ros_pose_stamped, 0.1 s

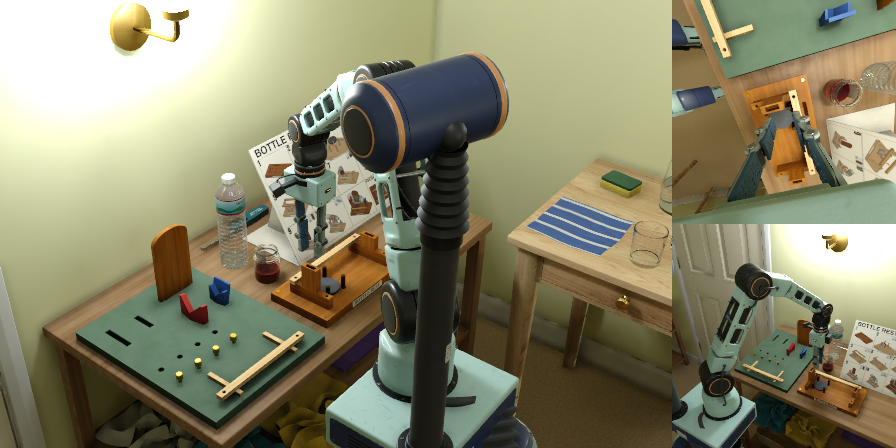R 442 -210 930, 0 0 -100, 100 0 0, 31. Base. Camera -569 975 1964, 53 -66 -53, -78 -62 0
pose: {position: {x: 0.4419, y: -0.2098, z: 0.9304}, orientation: {x: 0.709, y: 0.706, z: -0.001, w: 0.001}}
gripper: {position: 0.0315}
base: {forward: 0.0000, left: 0.0000, turn_left: 0.000}

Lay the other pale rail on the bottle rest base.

pose: {position: {x: 0.4244, y: -0.1572, z: 0.9294}, orientation: {x: 0.708, y: 0.706, z: -0.001, w: -0.003}}
gripper: {position: 0.0316}
base: {forward: -0.0001, left: 0.0000, turn_left: 0.000}
